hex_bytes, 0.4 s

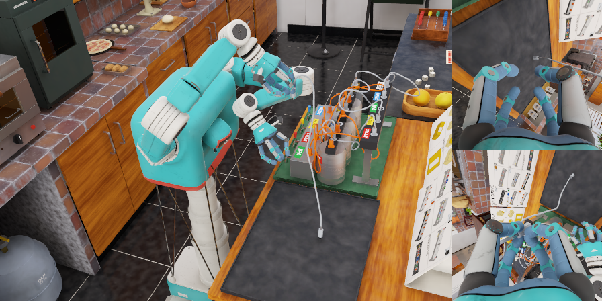R 106 629 1103, 63 76 -15, -40 49 77, 5, tips 0 -15 121, 5 0 117, 0 4 116, -14 0 122. L 81 950 1224, 49 69 -54, 85 -51 12, 36, tips 0 25 123, 25 0 123, 0 -25 123, -25 0 123. Base. Camera 1138, -7 59 80, 99 11 0

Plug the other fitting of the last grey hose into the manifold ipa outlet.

7F97FA7F3800800800FFF8008008008008008008008008008008008007D87DA80F7F27F7814B5C800800800800800800800800800800800800800800800
